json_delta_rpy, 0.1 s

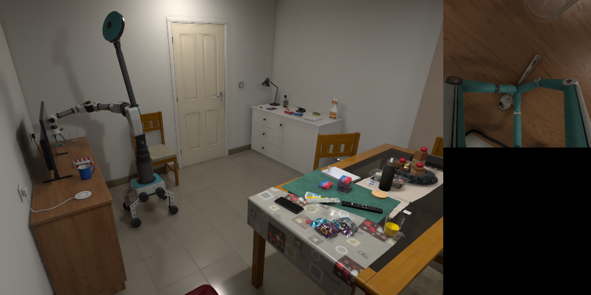R 710 -414 789, 0 -1 -100, -24 97 -1, 0, tips 0 -8 167, 5 4 168, -4 3 167. Base. Camera 555 2446 1718, -48 -79 -37, -85 53 -1

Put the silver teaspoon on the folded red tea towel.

{"arm": {"position": {"x": -1.0, "y": 0.5, "z": 8.6}}}
